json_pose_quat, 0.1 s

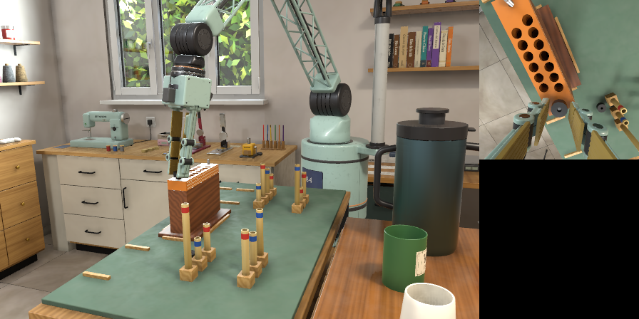R 882 270 208, 17 1 -98, -6 100 0, 38. Base. Camera 1356 1271 453, -55 -81 -20, -83 56 -3
{"arm": {"position": [0.882, 0.270, 0.208], "rotation": [0.088, -0.032, 0.996, 0.002], "gripper": 0.038}, "base": [0.000, 0.000, 0.000]}

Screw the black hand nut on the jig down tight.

{"arm": {"position": [0.883, 0.270, 0.207], "rotation": [0.044, -0.032, 0.999, 0.002]}}
